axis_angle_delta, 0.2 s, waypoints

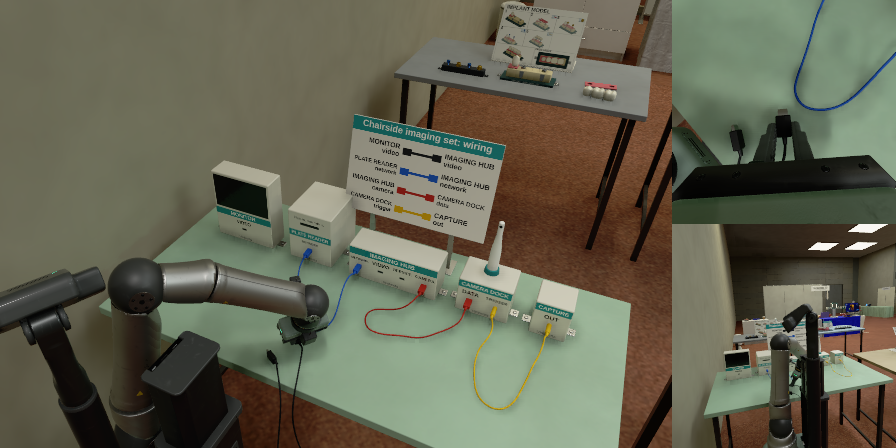R -128 -362 38, 33 -26 -91, -62 -79 0, 20. Base. Camera -628 433 1071, 36 -72 -59, -90 -44 0

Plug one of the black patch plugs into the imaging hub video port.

position: -0.5 -1.2 4.9; rotation: 0.00 0.00 -1.00 6.0; gripper: 1.1
base: 0.0 0.0 0.0
